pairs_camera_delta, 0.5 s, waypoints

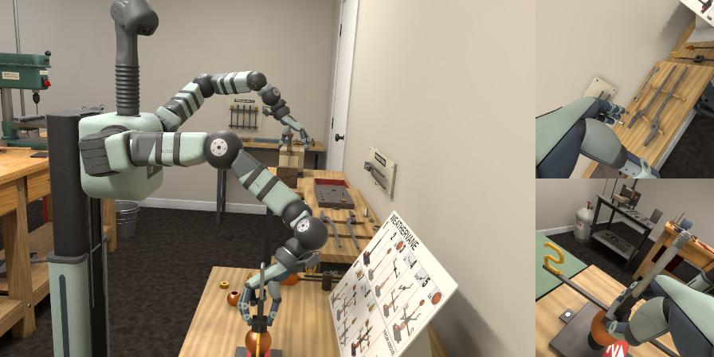R -16 281 844, -6 99 -15, -100 -6 1, 24, tips 12 21 104, 20 57 105, 5 58 105, -9 36 47. L 93 -115 1551, -6 97 23, -97 -11 20, 81, tips 13 10 103, 18 -89 104, 3 -89 105, -11 -90 102. Base. Camera 582, 5 -97 -23

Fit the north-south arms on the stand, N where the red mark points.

R: position x=+0 y=+3 z=+2 rotation rx=+0.0 ry=-0.1 rz=+0.0 grip=+2 thumb thumb_x=+0 thumb_y=-1 thumb_z=+0 index index_x=+0 index_y=+1 index_z=+0 middle middle_x=+0 middle_y=+1 middle_z=+0 ring ring_x=+0 ring_y=+0 ring_z=+0 | L: position x=+0 y=+0 z=+0 | base forward=+0 left=+0 turn_left=+0.0
